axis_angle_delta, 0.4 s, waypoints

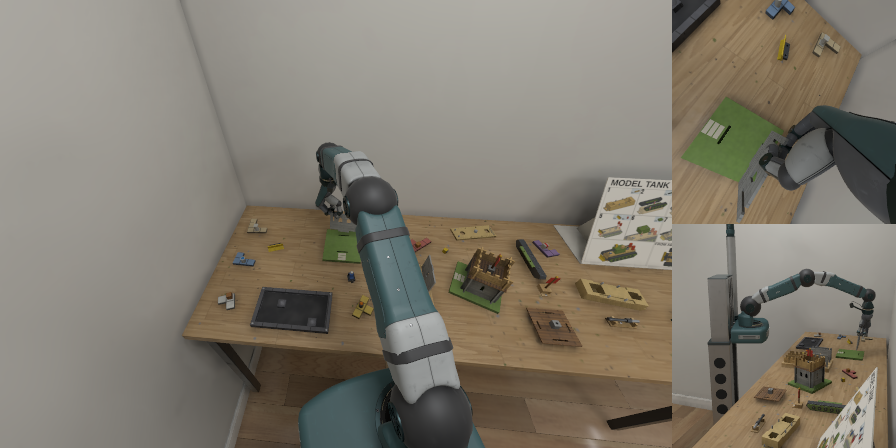R 683 -14 905, -29 -52 -80, 41 69 -59, 0, tips 34 36 106, 20 35 106, 6 43 74. Base. Camera 19 154 1552, 68 -17 -71, -24 -97 0

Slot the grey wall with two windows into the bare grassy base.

position: 0.2 0.1 -2.2; rotation: -0.20 -0.70 0.69 0.6; thumb: -0.6 0.0 0.0; index: 0.0 0.0 0.0; middle: 0.0 0.0 0.0
base: 0.0 0.0 0.0
